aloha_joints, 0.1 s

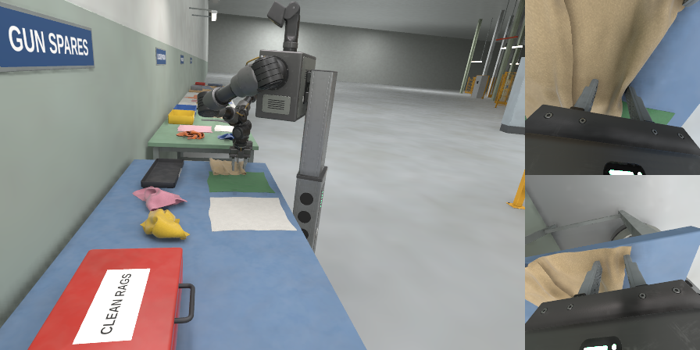R joints 72 40 -122 116 -50 -26 39, 334 -257 814, -5 9 -99, -88 -48 0, 40. L joints 65 -19 -115 86 -68 -27 132, 301 -116 814, 5 -9 -99, -88 -48 0, 50. Torso joints 846. Base. Camera -291 1475 1351, 26 -91 -32, -95 -30 7
[1.131, -0.327, -2.004, 1.493, -1.179, -0.463, 2.312, 0.46, 1.255, 0.705, -2.133, 2.024, -0.872, -0.454, 0.685, 0.36, 0.846, 0.000, 0.000, 0.000]

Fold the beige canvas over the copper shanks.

[1.128, -0.318, -2.003, 1.494, -1.166, -0.463, 2.300, 0.41, 1.249, 0.704, -2.133, 2.017, -0.866, -0.455, 0.678, 0.31, 0.845, 0.000, 0.000, 0.000]
